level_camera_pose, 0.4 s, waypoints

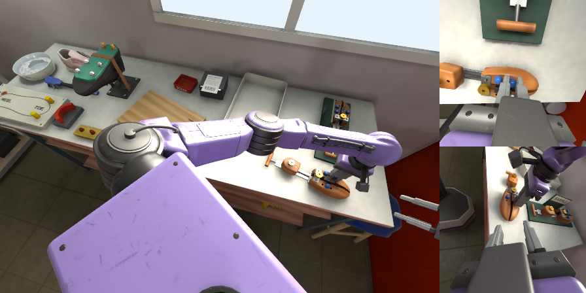R 547 566 105, -61 56 56, 25 -54 80, 45. L 432 644 233, 0 100 0, 89 0 -46, 15. Base. Head 48 61. Camera 702, 0 88 48, 100 0 0
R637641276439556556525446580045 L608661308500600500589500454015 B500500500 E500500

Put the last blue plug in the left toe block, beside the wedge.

R637642276439556556525446581045 L608663309500600500589500454000
